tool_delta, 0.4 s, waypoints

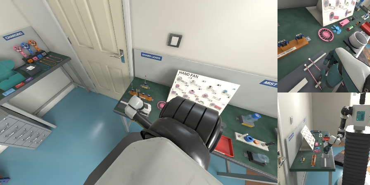R 39 704 368, -22 95 20, 97 22 4, 5, tips 17 32 107, 18 62 108, 6 43 74, -10 40 66, -22 39 59. Base. Head -48 52. Camera 1540, 0 79 61, 100 0 0

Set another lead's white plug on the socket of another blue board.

R541520477487512452500t500500500i500499500m500500500r500500500l500500500
